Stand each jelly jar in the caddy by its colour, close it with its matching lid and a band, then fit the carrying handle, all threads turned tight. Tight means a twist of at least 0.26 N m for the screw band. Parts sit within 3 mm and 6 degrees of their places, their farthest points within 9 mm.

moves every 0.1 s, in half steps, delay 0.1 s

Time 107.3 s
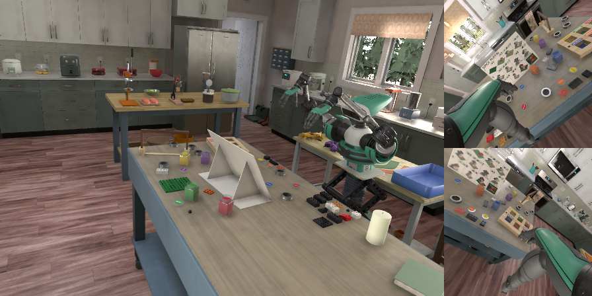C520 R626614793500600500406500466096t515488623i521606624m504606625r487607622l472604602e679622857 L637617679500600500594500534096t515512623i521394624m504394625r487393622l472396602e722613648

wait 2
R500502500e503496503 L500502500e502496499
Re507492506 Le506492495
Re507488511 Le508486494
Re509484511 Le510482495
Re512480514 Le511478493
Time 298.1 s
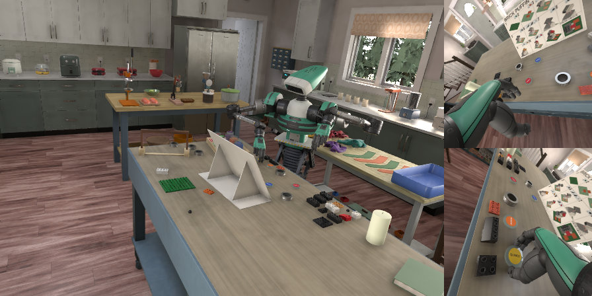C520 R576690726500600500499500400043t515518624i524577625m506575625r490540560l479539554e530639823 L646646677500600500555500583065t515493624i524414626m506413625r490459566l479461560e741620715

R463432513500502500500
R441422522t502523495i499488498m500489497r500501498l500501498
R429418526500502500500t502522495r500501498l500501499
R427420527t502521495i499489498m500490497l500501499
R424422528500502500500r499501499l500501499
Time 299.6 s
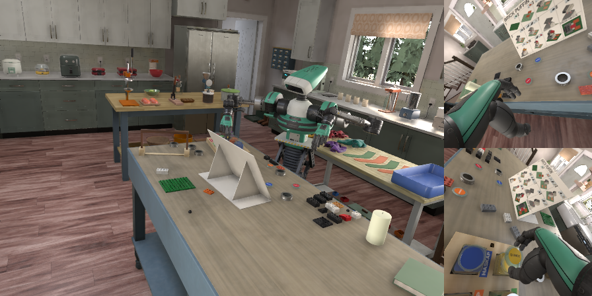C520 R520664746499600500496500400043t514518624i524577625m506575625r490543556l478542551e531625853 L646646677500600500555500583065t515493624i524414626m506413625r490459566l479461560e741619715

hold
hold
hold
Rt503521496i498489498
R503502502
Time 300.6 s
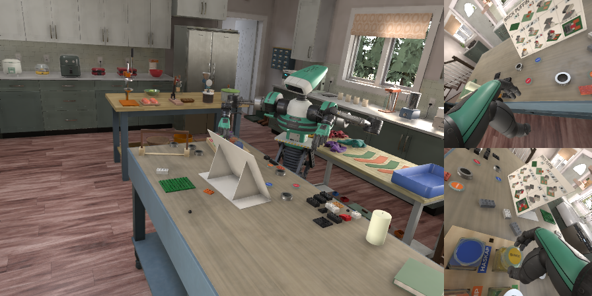C520 R518668747500600500495500400043t515518624i523577625m506575625r490543556l478542551e531625854 L646646677500600500555500583065t515493624i524414626m506413625r490459566l479461560e741619715

R502510501
R502510501
Rt502522495m500490498
R500498500
hold
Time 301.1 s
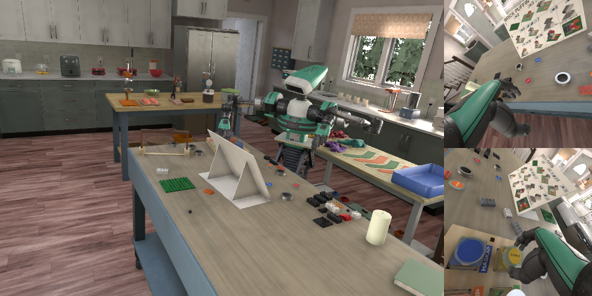C520 R518669747499600500495500400043t514518624i523577625m506576625r490543556l478542551e531626854 L646646677500600500555500583065t515493624i524414626m506413625r490459566l479461560e741619715

hold
R500500500
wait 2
R500500500500498500500t502520496i499489498m500491497
Rt501509499i500495499m500496499
R500500500500498500500t500499500i500501500m500501500
hold
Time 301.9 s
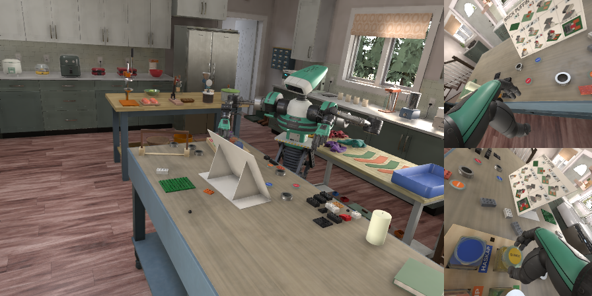C520 R518669747499600500496500400044t515517624i524577625m506576625r490543556l478542551e531626854 L646646677500600500555500583065t515493624i524414626m506413625r490459566l479461560e741619715

Rt500499500i500502500m500502500
Rt500499500i500502500m500502500
Rt500497500i500504500m500504500
Rt500493500i500506500m500507500r500498503l501499504
Rt500494500i500504500r500498506l500499503
Rm500503500r500499504l501498506
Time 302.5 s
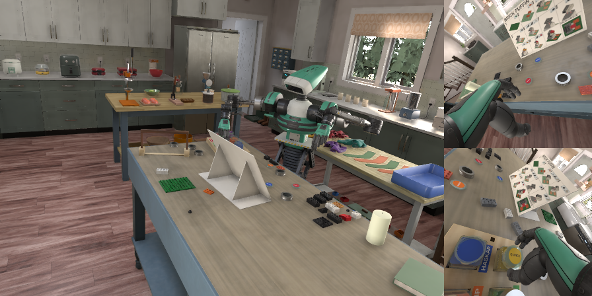C520 R518670747499600500496500400057t514511624i524583625m506583625r490542558l478541553e531626854 L646646677500600500555500583065t515493624i524414626m506413625r490459566l479461560e741619715

Rt501500500r500500502l500499503
R500486500t501495500i500505500m500505500r500500502l500500503
R504466498t501492500i500508500m500508500l500500502
R524458479500496500500r500500502
R554464455500492500500t500496500r500500502
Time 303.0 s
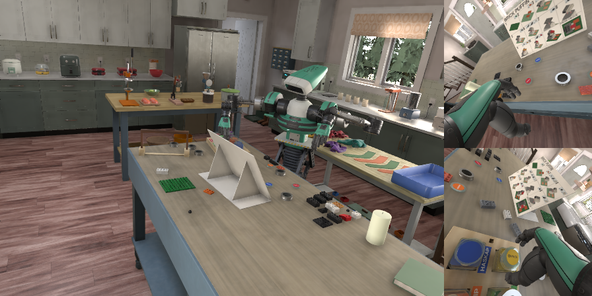C520 R519665746499600500496500400071t515504624i524590626m506590626r490541563l478540558e531625854 L646646677500600500555500583065t515493624i524414626m506413625r490459566l479461560e741619715

R576476435500490500500r500500502l501500501
R586484427500488500500r500500502l501500501
R589488426500488500500
R589488426500488500500r500499501e494504418
R588490428500488500500r500499501e499502414
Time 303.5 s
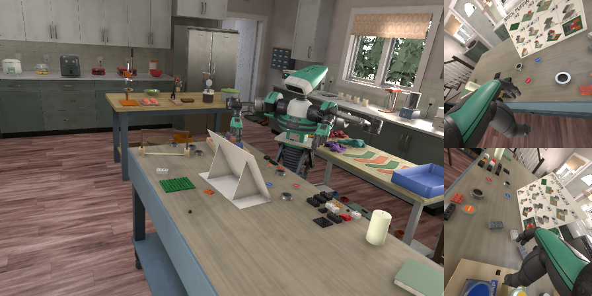C520 R539660730500600500506500400075t515501624i524592625m506592625r490541565l479539559e528628839 L646646677500600500555500583065t515493624i524414626m506413625r490459566l479461560e741619715

R586492427500488500500e503500414
R586496427500488500500
R587496425498488499500
R588504428498488499500
R588508428498488499500
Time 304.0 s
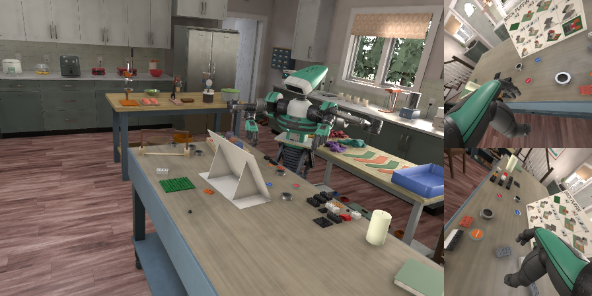C520 R561659711500600500517500401075t515501624i524592625m506592625r490540566l479539559e530628816 L646646677500600500555500583065t515493624i524414626m506413625r490459566l479461560e741620715

R584520431500488500500e533502415
R581534431500488500500
R577548434498488499500
R575558437498488499500
R571562441498488499500
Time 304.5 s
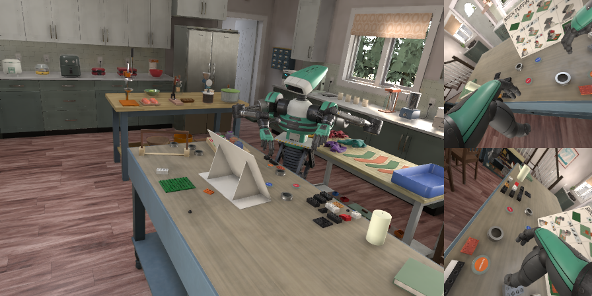C520 R582667693500600501527501404075t515501624i524592625m506592625r490540566l479539559e539630794 L646646677500600500555500583065t515493624i524414626m506413625r490459566l479461560e741620715

R567564444497488501500
R554560455497492501500
R536552470
R518534485500498500500
Re505500496
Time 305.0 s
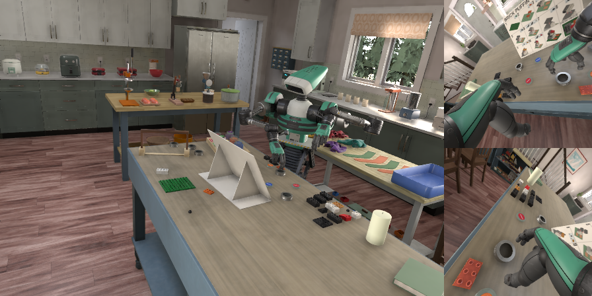C520 R596681682500600500534500406075t515501624i524592625m506592625r490540566l479539559e550637781 L646646677500600500555500583065t515493624i524414626m506413625r490459566l479461560e741620715

hold
hold
R503500499
R514504496
R526512492
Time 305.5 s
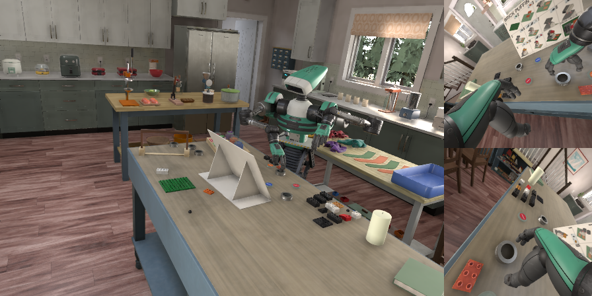C520 R597682681500600500535500406075t515501624i524592625m506592625r490540566l479539559e551637780 L646646677500600500555500583065t515493624i524414626m506413625r490459566l479461560e741620715

R523524492
R516532496t500503500i500498500m500497500
R507532500t500509500i500492500m500492500
R503522499t500512500i500488500m500488500
R500512500t500512500i500488500m500488500
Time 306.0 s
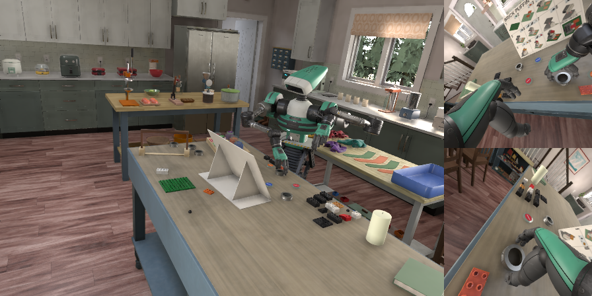C520 R601689680500600501535501406065t515507624i524587625m506587625r490540566l479539559e554640778 L646646677500600500555500583065t515493624i524414626m506413625r490459566l479461560e741620715

Rt500504500i500499500m500498500
Rt501513499i499496500m500495499r500500498l500500499
Rt501524496i499491499m500490497r500500497l500500497
Rt502528494i499486498m500486496
Rt501526495r500500497
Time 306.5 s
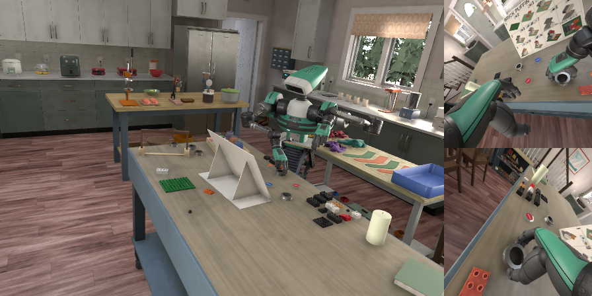C520 R601690680500600501535500406051t515514624i524581626m506581625r490540564l479539557e555641778 L646646677500600500555500583065t515493624i524414626m506413625r490459566l479461560e741620715

Rt502528494i499484498m499483497r500500497l501501498
Rl501501498
R499496502r500500497l501501498
R494478506500498500500m500485496l500500498
R484456512500492500500t501527494i498487498m501487496r500501497l500500498
R461440531500482500500t501524495i498488498m501488497l500500498
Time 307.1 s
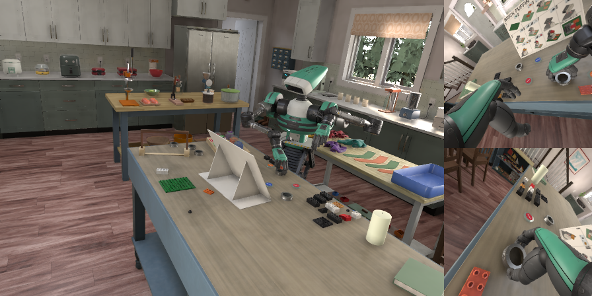C520 R601688680500600501535501406050t515514625i524580625m505580626r490540559l479541554e554640779 L646646677500600500555500583065t515493624i524414626m506413625r490459566l479461560e741620715

R440434548500472500500t501523496i498489499r500501498l500501498e449472545
R424432560500466500500t501522496m500489497r500501499
R423432562501464498500
R423434562501464498500r499501499
R423434562503464499500t501523495i499488498m500488497r499501499
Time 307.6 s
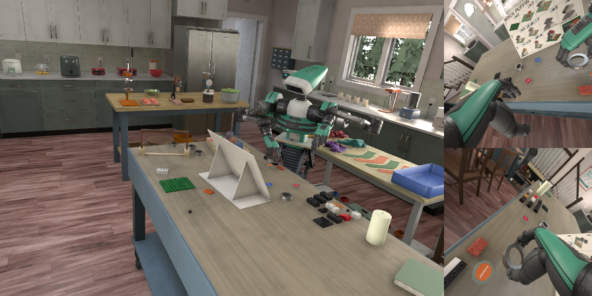C520 R586672692500600500556500417051t515514624i524580626m506580625r490541557l478541551e543635789 L646646677500600500555500583065t515493624i524414626m506413625r490459566l479461560e741620715

R422436564503464499500t501525495i499487498m500487497r500501499
R418442566503464499500t501527495m500486497r500501499
R413460570501464498500t502528494i498486498
R410478573500464500500e478490543
R409492574502464501500t502527495i498487498e481490542
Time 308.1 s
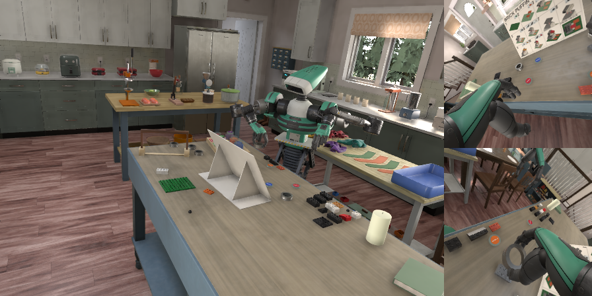C520 R566658708500600500579500438051t515514624i524580625m506580625r490543556l478541551e536631801 L646646677500600500555500583065t515493624i524414626m506413625r490459566l479461560e741620715

R409496574503464499500e485492538
R406502575503464499500t502526495i499488498m500487497
R406506575502464501500t502525495m500488497
R406510575502464501500t502524496i499489499
R409512574503464499500t502523496
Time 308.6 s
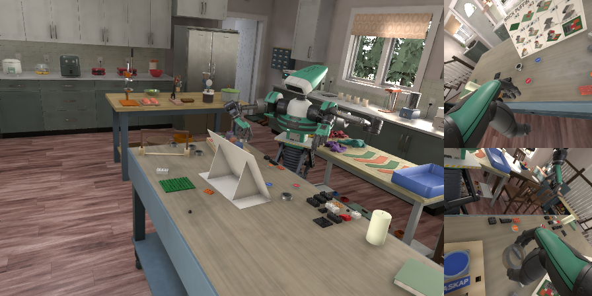C520 R542657727499600500594501466051t515514624i524580625m506580625r490543556l478541551e532630811 L646646677500600500555500583065t515493624i524414626m506413625r490459566l479461560e741619715

R410516573503464499500m500489498
R414518568502466501500e496490511
R434522554502476501500
R456524537502486501500
R477518519
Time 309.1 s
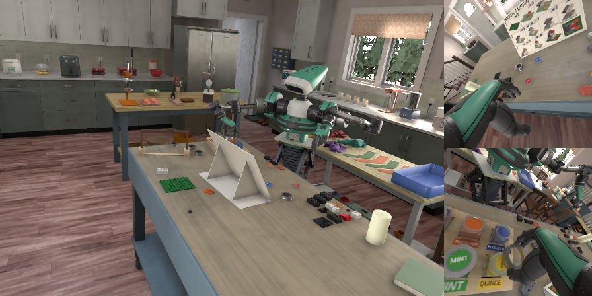C520 R521661744500600500600500493051t515514624i524580626m506581625r490543556l478541551e530629815 L646646677500600500555500583065t515493624i524414626m506413625r490459566l479461560e741620715

Rt503524496i498488498m500487497
hold
hold
R500500500
R502504501t502526495
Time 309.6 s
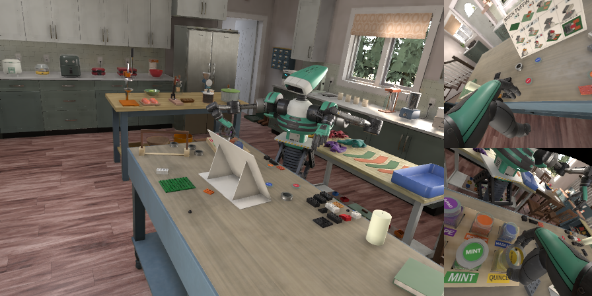C520 R518664746499600501600501496051t516513624i524580625m506580625r490543556l478541551e530630815 L646646677500600500555500583065t515493624i524414626m506413625r490459566l479461560e741620715

R503508502
R502510504
R501510503
R500510500
R500510500
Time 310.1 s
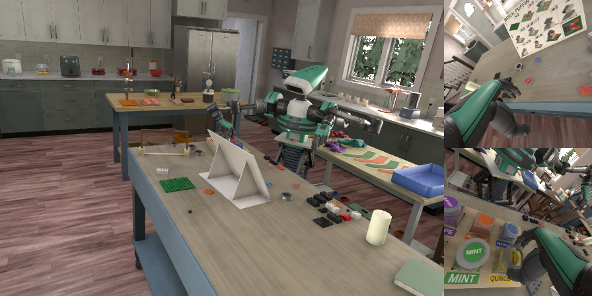C520 R519666747499600501600501496051t516513624i524580625m506580625r490543556l478541551e530631816 L646646677500600500555500583065t515493624i524414626m506413625r490459566l479461560e741620715

R500510500
R500510500
R500510500
R500510500
R500508500
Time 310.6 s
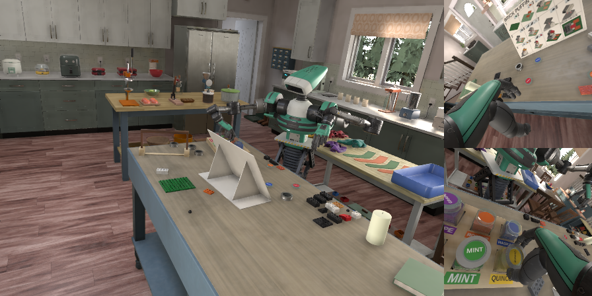C520 R519669747499600501600501496051t516513624i524580625m506580625r490543556l478541551e530632816 L646646677500600500555500583065t515493624i524414626m506413625r490459566l479461560e741620715

R500506500t501526495i499488498
hold
R500500500
hold
hold
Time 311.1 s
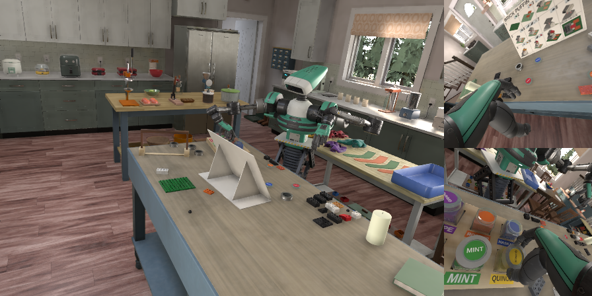C520 R519669747499600501600501496051t516514624i524580625m506580625r490543556l478541551e530632816 L646646677500600500555500583065t515493624i524414626m506413625r490459566l479461560e741620715

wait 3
R500500500500504500500
R500500500500524500500
R499502502500550500500
R499502502498578499500
R499502502498598499500
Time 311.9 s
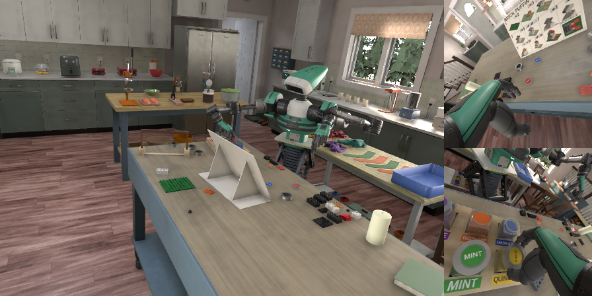C520 R519669747499600501596501473051t515514624i524580625m506580625r490543556l478541551e529633825 L646646677500600500555500583065t515493624i524414626m506413625r490459566l479461560e741620715

R499502502500608500500
R499502502500608500500
R499504502499608502500
R499504502499608502500
R499504502500610500500
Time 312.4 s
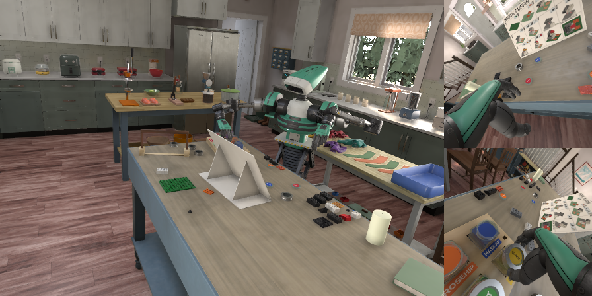C520 R518669747500600501544501410051t514514624i524580625m506580625r490543556l478541551e530631846 L646646677500600500555500583065t515493624i524414626m506413625r490459566l479461560e741620715

R499504502498610499500
R501504503499608502500
R501504503499608502500
R500504500500608500500
R499502502500610500500
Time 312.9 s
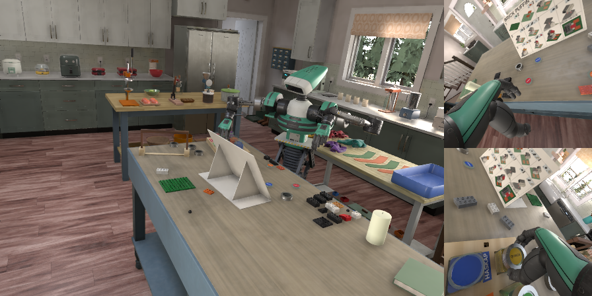C520 R519670747501600500453501412051t514514624i525580625m506581625r490543556l478541551e531628854 L646646677500600500555500583065t515493624i524414626m506413625r490459566l479461560e741620715

R499502502502610501500
R499504502502610501500
R500504500502610501500t504525495
R500502500503604502500
R502502501503584502500
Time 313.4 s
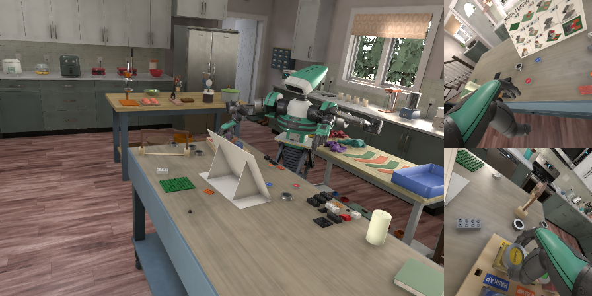C520 R519670747502600498401501487051t515514624i525580625m506580625r490543556l478541551e529636835 L646646677500600500555500583065t515493624i524414626m506413625r490459566l479461560e741620715

R502502501502560501500
R501502503502532501500
hold
hold
R499502502
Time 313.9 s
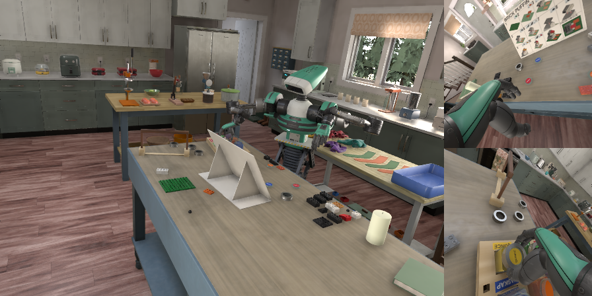C520 R519670747500600499405500532051t516514624i525580625m506580625r490543556l478541551e529631823 L646646677500600500555500583065t515493624i524414626m506413625r490459566l479461560e741620715

Rt501516498i498491500m500492499e498484499
R499502502503498499500t500504500i500498500m500498500
R499502502504496500500t500499500i500501500m500501500e498484503
R499502502504492500500t500499500i500501500m500501500e499488502
R500502500502486501500t500499500i500502500m500502500
